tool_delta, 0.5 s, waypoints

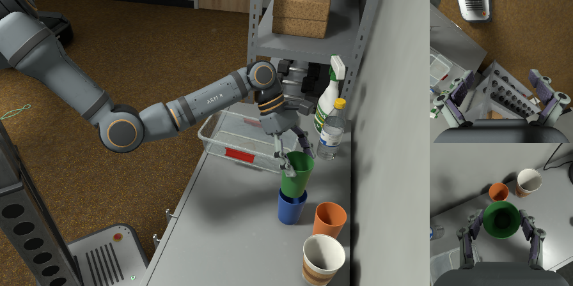R 197 584 593, 45 79 -43, -69 0 -72, 71. L -358 338 1266, 0 100 0, -47 0 88, 106. Camera 1678, -1 66 75, 100 1 0

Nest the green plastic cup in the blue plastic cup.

R469501541504499503491 L500500500
